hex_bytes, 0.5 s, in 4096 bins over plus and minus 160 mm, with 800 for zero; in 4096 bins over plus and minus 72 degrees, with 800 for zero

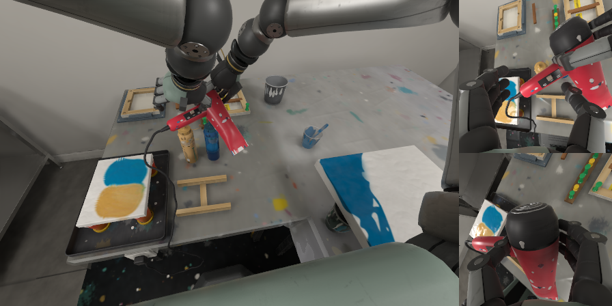R -68 346 511, -54 82 19, 67 28 68, 71, tips 0 -46 145, 23 42 147, 0 43 147, -23 43 147. L -129 295 415, -31 78 54, 95 31 9, 89, tips 0 54 145, 23 -52 147, 0 -52 147, -23 -53 147. Base. Camera 647, 0 78 63, 100 0 0

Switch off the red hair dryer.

8008008008008008008D98008008008008008008008008008008008008877C29877FF7F2804495800800800800800800800800800800800800800800800
